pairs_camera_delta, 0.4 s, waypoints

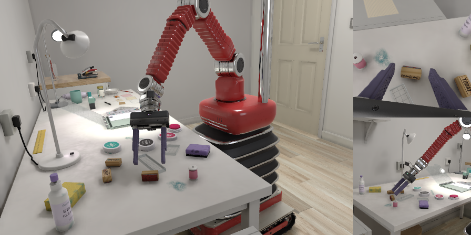R -86 135 814, 3 89 -46, -100 6 4, 76. Camera 1177, -7 -95 -30

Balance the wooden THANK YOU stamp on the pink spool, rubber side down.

position x=+3 y=+42 z=+1 rotation rx=+0.1 ry=+0.4 rz=-0.2 grip=-40
